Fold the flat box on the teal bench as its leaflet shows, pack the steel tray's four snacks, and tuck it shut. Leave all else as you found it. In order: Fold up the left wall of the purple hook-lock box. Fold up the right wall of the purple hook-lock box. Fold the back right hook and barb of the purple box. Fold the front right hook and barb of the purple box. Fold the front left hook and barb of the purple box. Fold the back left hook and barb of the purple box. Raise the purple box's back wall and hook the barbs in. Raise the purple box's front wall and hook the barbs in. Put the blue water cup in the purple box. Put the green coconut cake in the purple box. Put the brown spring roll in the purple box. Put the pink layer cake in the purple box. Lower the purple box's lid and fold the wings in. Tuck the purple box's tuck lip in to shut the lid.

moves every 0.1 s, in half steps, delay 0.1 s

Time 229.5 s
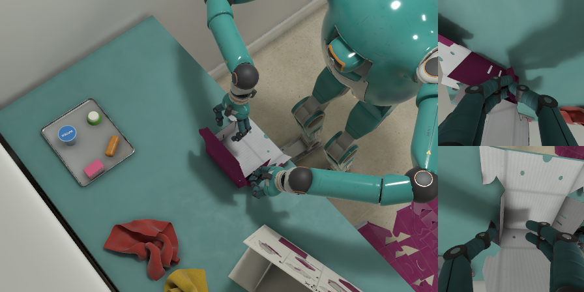C565 R521880442483596480576500435047t500468645i512532646m488532646e515827525 L544890401456585529465513407000t500504643i512494645m488495645e641823375

R442514507494472503500t500513497i500489498m500490498 L502502501498500504500
R467510502t500501500i500499500m500499500 L502502501498500504500
R491502500500496500500t500496501i500502501m500501501 L503502499498500504500
L503502499
L502502501497500501500
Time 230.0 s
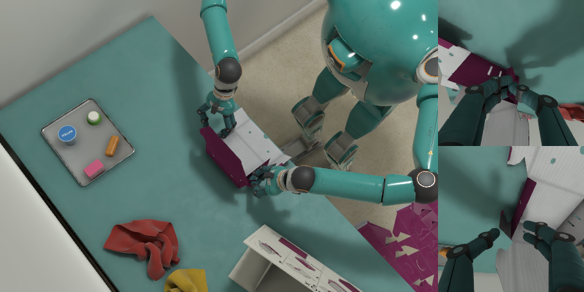C565 R512882444484595473586500448041t500471645i512529646m488529646e513827533 L544890401453584527464510407000t500504643i512494645m488495645e643822375

hold
hold
hold
hold
R492506489500496500500
R484512480500494500500 Lt500484491i500514493m500513494
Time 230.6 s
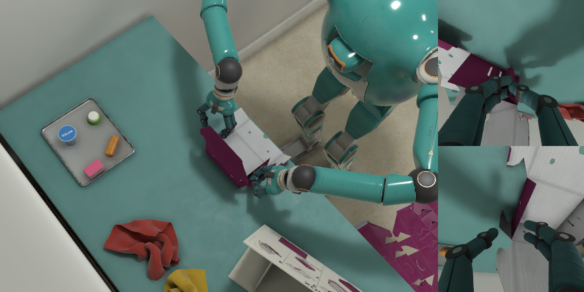C565 R512882443484595473586500448043t500470645i512530647m488529647e513827533 L544890401453584527464509407000t500504643i512494645m488495645e643822375

R485520482500494500500t500504499i500497499m500497499 Lt500487493i500512495m500511495
R491526491t500503500i500497500m500496500 Lt500489494i500510495m500510495
R497532496t500502500i500498500m500498500 Lt500490495i500509496m500509496
R501532498500502500500t500505499i500496499m500496499 Lt500491495i500508496m500508496
R504524497500514500500t500504500i500495500m500495500 Lt500492496i500507497m500508497
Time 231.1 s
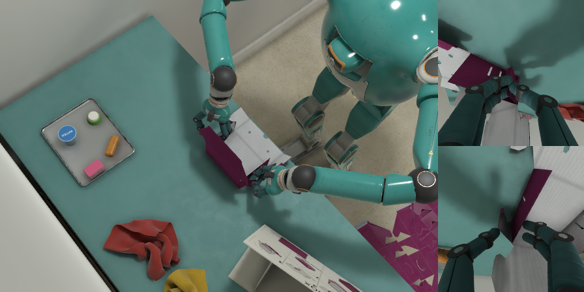C565 R509889440485595473587500451037t500473645i512527646m488527646e514830530 L544891401453584526464509407000t500505644i512494646m488495645e643822375

R506512497500526500500i500492500 Lm500507497
R509506496500532500500t500503501i500497501m500497501 Lt500492497i500506497
R507506495500534500500t500507500i500493500m500492500 Lt500493497
R507508495500534500500t500509500i500496500m500495500
R506506497500532500500t500505500i500495500m500495500 Lt500492496
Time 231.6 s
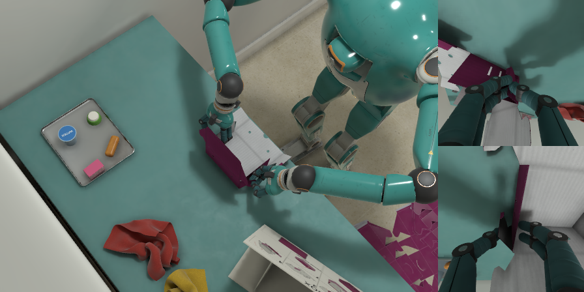C565 R511892439479595477572500431022t500480645i512519646m488519647e515832527 L544891401453584526464509407000t500505644i512494646m488495645e643822375

R505504498500520500500t500504500i500495500m500495500
Rt500501500i500499500m500498500
R500500500t500505499i500497499m500496499
Rt500507497i500495498m500495498
Rt500509496i500493497m500493497
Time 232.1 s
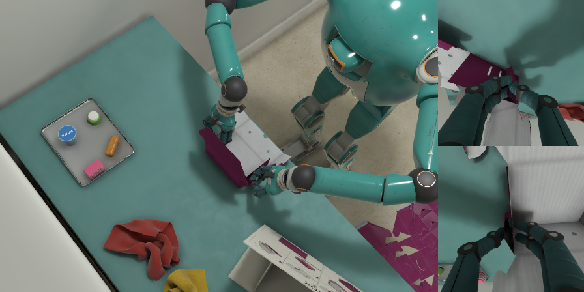C565 R511892439476595480563500423010t500487645i512514646m488513646e516833525 L544891401453584526464509407000t500505644i512494646m488495645e643822375

Rt500508497i500494498m500494498
Ri500496499
Rm500496499 Lt500495498i500505498m500505498
Rt500504499i500496500m500495499 Lt500498499i500502499m500502499
Ri500496499 Lt500501500i500499500m500499500
Rt500505498 Lt500502500i500498500m500498500
Rt500506497i500496498m500495498 Lt500502500i500497500m500498500
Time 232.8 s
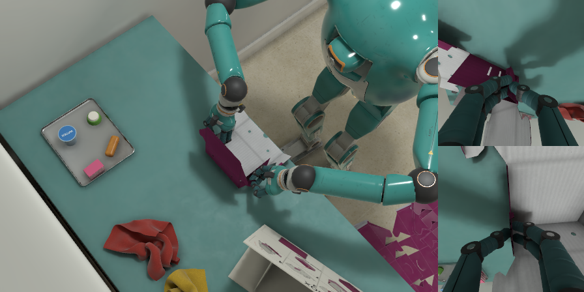C565 R511892439476595480564500423000t500492643i512509645m488509645e516833524 L544891401453584526464509407000t500506644i512493646m488493646e643822375

Rt500506498 Lt500502500
Li500499500
Ri500496499
Rm500494498 Lt500504500i500497500m500496500
Rt500506497i500495498 L501498498t500505500i500496500m500495500
L501494498t500505501i500496501
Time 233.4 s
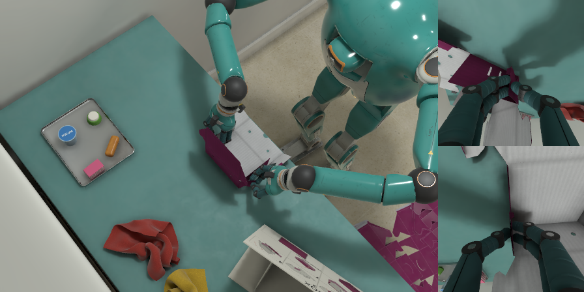C565 R511892439476595480564500423000t500493643i512509645m488509645e516833524 L544891401453584526464509407001t500509644i512491646m488491646e643822375

L504482497t500506501i500495501m500495501
L508468498t500506501i500495501m500495501
L509460496500498500500t500505500i500495500m500495500
L507462495498496499500t500504500i500496500m500496500
L500476500498486495500t500505500i500495500m500495500
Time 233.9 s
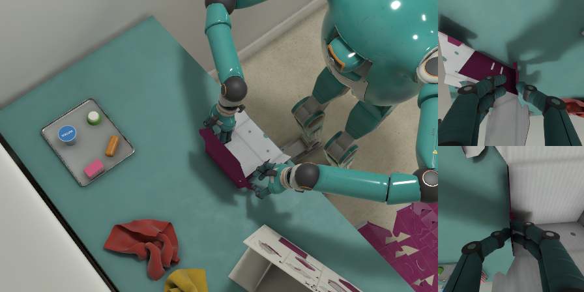C565 R511892439476595480564500423000t500493643i512508645m488509645e516833525 L546885401453584526465509407017t500518645i512484647m488484647e645819374

L493488505497476489500i500496500
L486496508493470487500t500505500i500495500m500495500e467472509
L486498508493468487500i500496500m500496500
L486500508493470487500t500504500i500495500m500495500
L486502508494470485500t500504500i500496500m500496500
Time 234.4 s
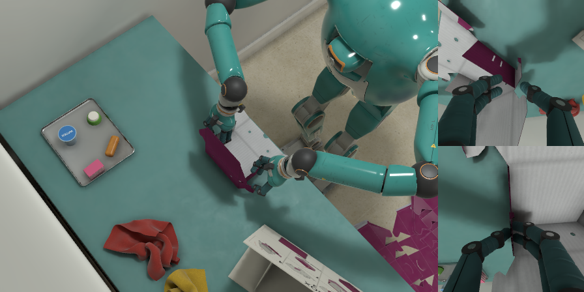C565 R511892439476595480564500423000t500493643i512508645m488509645e516833524 L544881401456589513486508401030t500525645i512477647m488477647e640813376

L486502508494468485500t500504500i500495500m500495500
L487500507495470488500t500504500m500496500
L488500505494476490500t500504500i500496500m500496500
L493500505495480493500i500497500m500497500
L494500503497486494500
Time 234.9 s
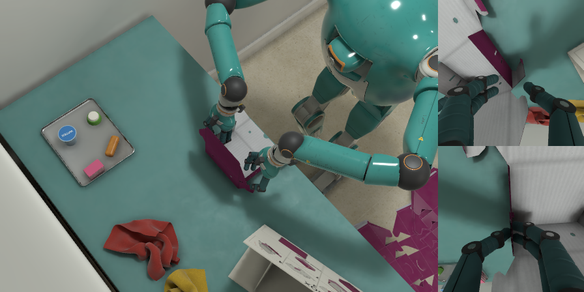C565 R511892439476595480564500423000t500493643i512508645m488509645e516833524 L541882403466594498513503401043t500531645i512471647m488471647e630811380

L495502504498490495500
L496500503499492497500
L497500501
L498500499498498499500
hold
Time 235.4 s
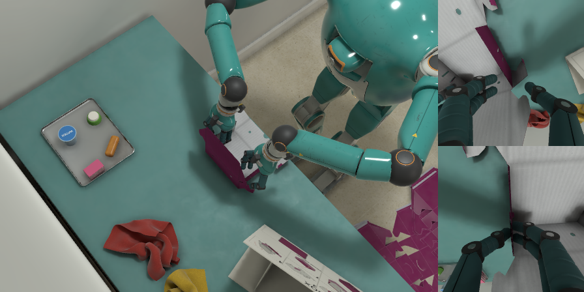C565 R511892439476595480564500423000t500493643i512508645m488509645e516833524 L539882404469595493523500403046t500532645i512469647m488469647e626810382

L500500500
hold
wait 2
L498514499500506500500
L496528495500512500500
L496538495t500496499i500503499m500503499e496516500
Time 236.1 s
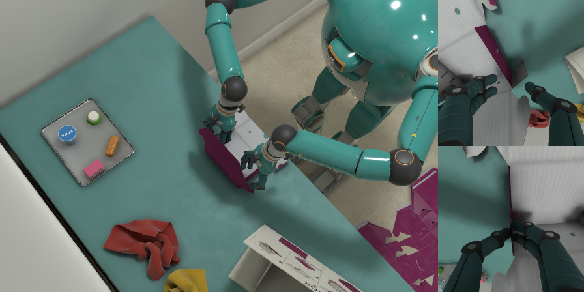C565 R511892439476595480564500423000t500493643i512508645m488508645e516833524 L539883404470595493521499402046t500532645i512469647m488469647e625811382

L498536499502500501500t500497500i500503500m500503500e495512502
L500524504502486501500t500495500i500505500m500505500
L499510506500474500500t500496500
L500506509500468500500t500496500i500505500m500505500
L498502508500466500500t500496500i500508500m500508500
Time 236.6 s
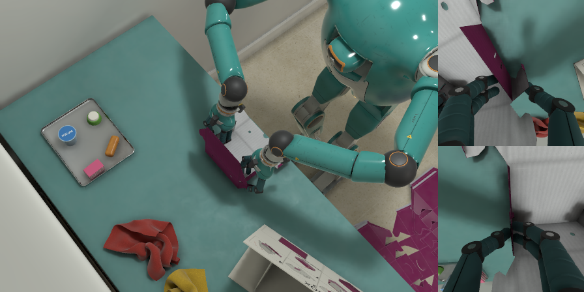C565 R511892439476595480564500423000t500493643i512508645m488509645e516833525 L539890404470595492527500404036t500527645i512473646m488473646e624814383

L498504508500466500500t500496500i500504500m500504500
L498506508500466500500t500492500i500507500m500507500
L498506508500466500500t500491500
L498504508500468500500t500496500
L500502504500480500500t500496500i500505500m500505500
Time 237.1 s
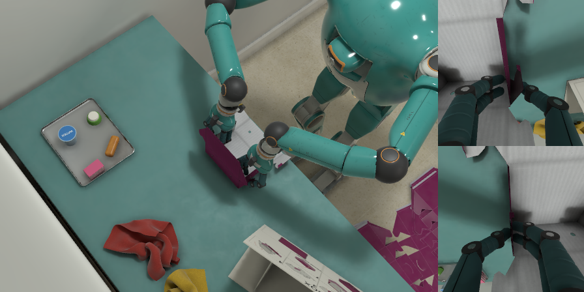C565 R511892439476595480564500423000t500493643i512508645m488508645e516833524 L539891406474595483556500417019t500518645i512482646m488482646e619814386

Li500502500m500502500
L500500500t500494498i500504499m500504499
Lt500493497i500505498m500505498
Lt500491497i500507498m500507498
Lt500493497i500506498m500506498
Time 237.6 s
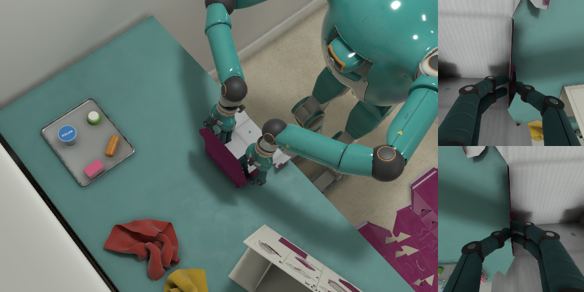C565 R511892439476595480564500423000t500493643i512508645m488508645e516833524 L538892406476595481563500422007t500512644i512488646m488488646e617815387

Lt500494498
Li500504499m500504499
hold
Lt500497499m500503499
Lt500499500i500501500m500501500
Rt500505498i500496499m500496499 L500498500t500500499i500499500m500499500
Rt500502500i500499500m500499500 L500488500t500501500i500498500m500498500
Rt500499500i500501500m500501500 L500476500t500499499i500500499m500500499
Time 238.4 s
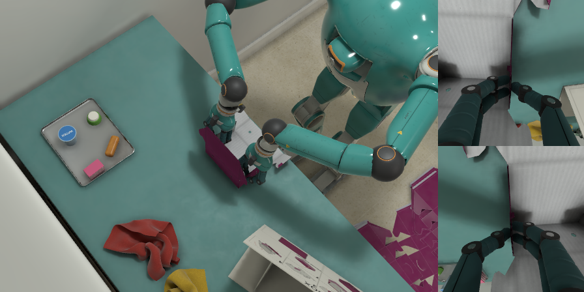C565 R511892439476595480564500423000t500493644i512509645m488509646e516833524 L538891406476595481563500422001t500508643i512490645m488490645e617815387

R499500502t500498500i500502500m500502500 L500470500t500501500i500499500m500499500
R499498502500502500500t500501499i500499499m500499499 L501468498t500504500i500497500m500497500
R499480502t500500499i500500499m500500499 L500470500t500509502i500493501m500492501e502476501
R499462502t500496500i500503500m500503500 L498472504m500493501
R501452503501500498500t500489501i500510500m500510500 L487476516501500498500t500513502i500489501m500487501
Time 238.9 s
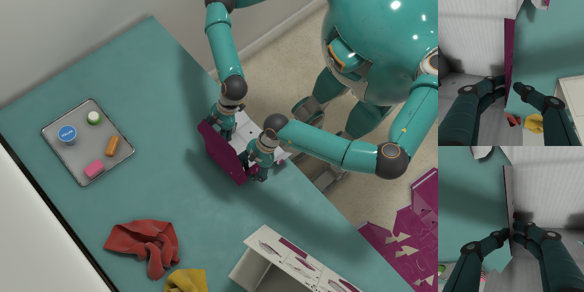C565 R511889439476595480563500422002t500491643i512510645m488510645e516833525 L538883406476595480563500422012t500514644i512485646m488484646e618810386

R503456506503500495500t500492502i500506501m500506501 L476484530504500497500t500507501i500495501m500495501
R507468524503498486500t500492501i500506501m500507501 L466490541506500497500t500512501i500489501m500490501
R510482544505496475500t500495501 L463494546506502497500t500505500i500496500m500497500
R512490552506496469500e488494546 L462494548505502496500t500511500i500489500m500490500
R518494555505498466500e490496547 L464496544505500496500t500512500i500488500m500489500
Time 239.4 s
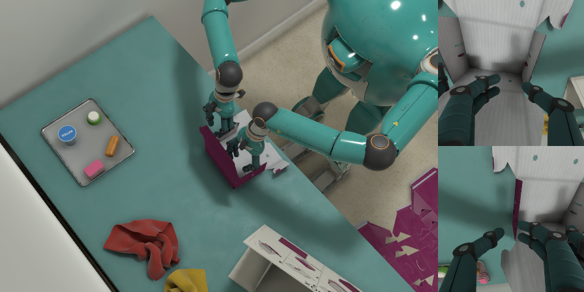C565 R513881446489598482563493423023t500480645i512519646m488519646e514828529 L531880416478596485562502422037t500527645i512474647m488473647e611810392

R525502559502498467500 L478498527m500490500
R533510561499496470500
R544520561491498475500
R552528558485500478500
R554532555483500481500i500501500
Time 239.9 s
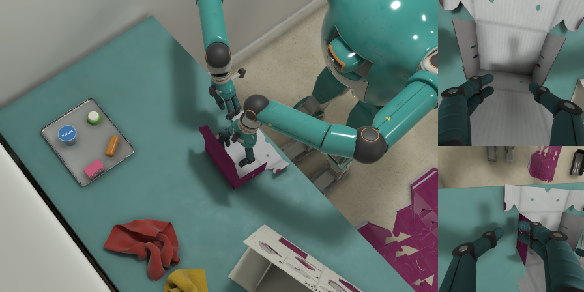C565 R523884461516597479561474425024t500479645i512520646m488520646e513831545 L527879420480597486563502422059t500539645i512463647m488462647e606810397

R549528548485500485500
R534518530490500490500 L500500500
R516510513
hold
R499502502
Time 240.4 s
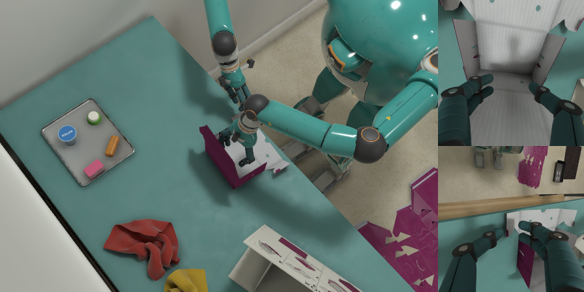C565 R533889470524592470558461428025t500479645i512520646m488520646e515836562 L527879420480597486563502422059t500539645i512463647m488462647e606810397

R499500502
hold
hold
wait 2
R515500494498510499500 L493500501500510500500
R525504491498518499500 L487506499500520500500
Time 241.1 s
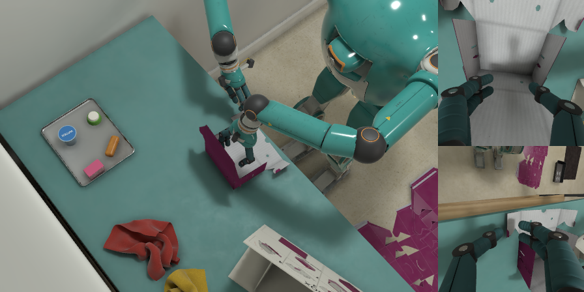C565 R533889470524592470557461428025t500479645i512520646m488520646e515836562 L527879420480597486562502422059t500539645i512463647m488462647e606810397

R519516494500514500500 L491532500
R505526498 L496562500502506501500
R501532498 L498578499e494538503
R501532498 L500574500500500500500
R500532500e503508499 L500554500
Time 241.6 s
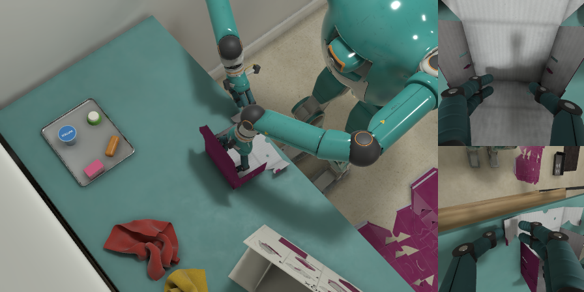C565 R536894468522592468551461424025t500479645i512520646m488520646e515839562 L525893420479597489555503416059t500539645i512463647m488462647e605817398

R499530502 L501536498
R499520502 L500524500
R501508498 L502522501
R504500493 L500512500
R506500489
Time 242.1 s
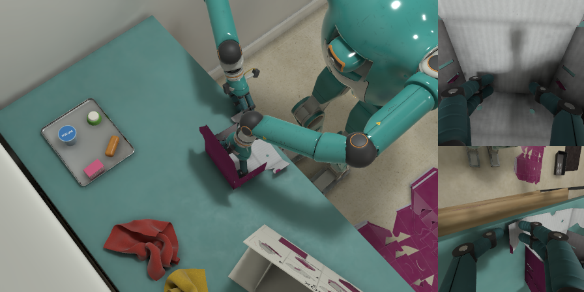C565 R536899468522592467551461424025t500479645i512520646m488520646e516841561 L525900421478597489555503416059t500539645i512463646m488462647e604822399

R507490488t500503499i500498499m500498499 L501508498i500498501
R507478488t500503500i500498500m500497500
R509474487t500502500i500499500m500499500 Li500497501
R510478485t500503499i500498500m500498500
R508490486504500502500t500503500i500496500m500496500
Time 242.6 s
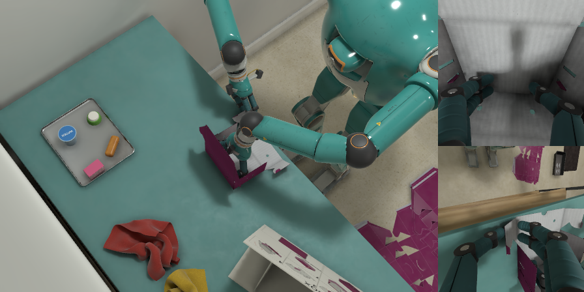C565 R539895465522592467551461424020t500481645i512519646m488518646e515840558 L525900421478597490555503416059t500539645i512463646m488462647e604822398

R506500489508500507500t500504501i500496501 Li500496501
R505506491510500508500t500503501i500497501m500496501
R504508493509500505500t500503500i500496500m500497500
R501506494505500503500t500503499i500497499 Li500496502
Rt500506498i500495499m500496499
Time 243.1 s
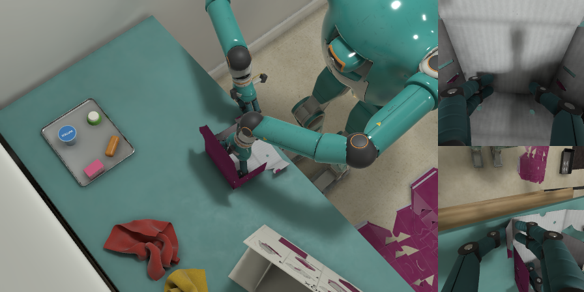C565 R540896463518595474553468421011t500486646i512514647m488513647e515840552 L525900421478597490555503416059t500539645i512463646m488462647e604822398

R500500500i500496499m500496499 Li500495502
Rt500503499i500498499m500497499
Rt500503499i500498499m500498499
Rm500498499
Ri500499500 Li500494501
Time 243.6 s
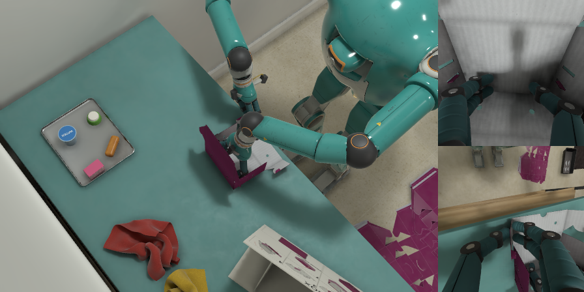C565 R540896463517595474553469421001t500491644i512510645m488509645e515840551 L525900421478597490555503416059t500539645i512463647m488462647e604822398

Rm500499500
Ri500499500
hold
Rm500499500 Li500494501
R497500501498502499500t500502500
R489492499494510490500
R480484498491518484500i500499500m500499500 Li500493501
R476482498490524481500i500498500m500498499
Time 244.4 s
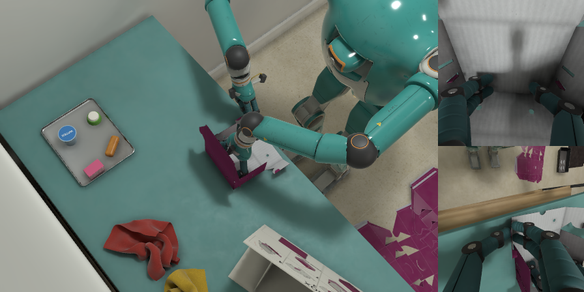C565 R539895463520593470547464420000t500492644i512509645m488509646e515840552 L526900420478597490555503416059t500539645i512462646m488462647e604822398

R479486497490528481500t500502499
R480488496492528482500m500497499
R480490496494530481500
R480492496498530483500 Li500496501
R481494497501530485500
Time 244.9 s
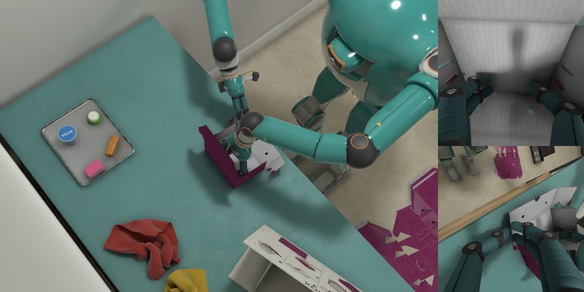C565 R534891462526587458518453414000t500492644i512508645m488508646e516841560 L525900420478597490555503416060t500539645i512461647m488462647e604822398

R482494495503530486500
R482496495503532486500 Li500497501
R482498495504530484500
R481498494505530482500t500503499
R481500489508526482500
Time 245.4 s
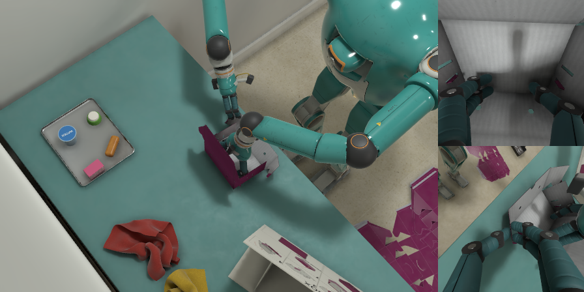C565 R529890460525585453487455412000t500492644i512507645m488509646e516841562 L525900420478597490555503416060t500539645i512461647m488462647e604822398

R477502487513524480500 Li500498501
R475502487519518478500
R478504486521510479500
R483504486520506481500
R485504490518504485500 Li500498501
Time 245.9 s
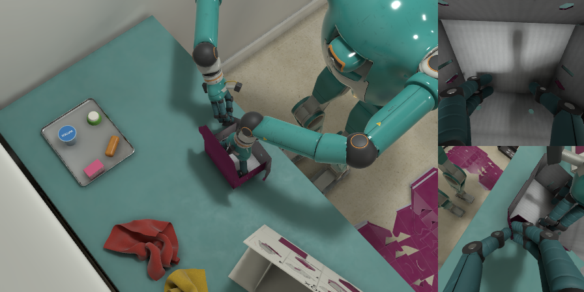C565 R524890457534585460464473411000t500493644i512508645m488509646e515842555 L525900421478597490555503416060t500539645i512461647m488462647e604822398

R488504493513502489500m500496499
R491504495508500493500 Li500499501
R494502494505500496500
hold
R498502499503500499500
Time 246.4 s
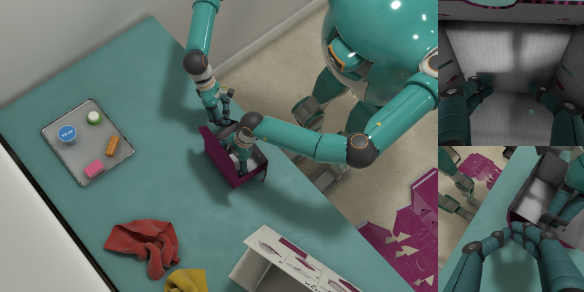C565 R521891456541585467461484409000t500493644i512508645m488508646e515842547 L525900421478597490555504416060t500539645i512461647m488462647e604822398

hold
Li500499501
hold
Rt500505498i500497499m500495497 L503502499
Rt500512494i500491497m500489495 L503466499
Rt500520488i500485493m500482491 L503426499i500501501
